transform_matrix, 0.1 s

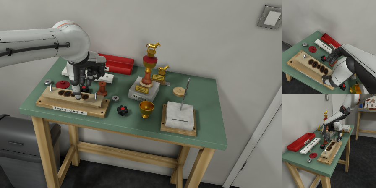R 706 -33 951, 0 1 -100, 98 19 0, 60, tips 21 26 176, 34 107 178, 8 108 178, -15 57 94, -31 56 84. Camera 79 -402 1513, 76 18 -62, 31 -94 11
matrix: -0.190 0.982 0.004 0.706 0.982 0.190 0.005 -0.033 0.004 0.004 -1.000 0.951; gripper: 0.060; thumb: 0.021 0.026 0.176; index: 0.034 0.107 0.178; middle: 0.008 0.108 0.178; ring: -0.015 0.057 0.094; little: -0.031 0.056 0.084

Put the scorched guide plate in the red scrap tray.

matrix: -0.189 0.982 -0.001 0.706 0.982 0.189 -0.002 -0.034 -0.002 -0.001 -1.000 0.947; little: -0.030 0.056 0.085
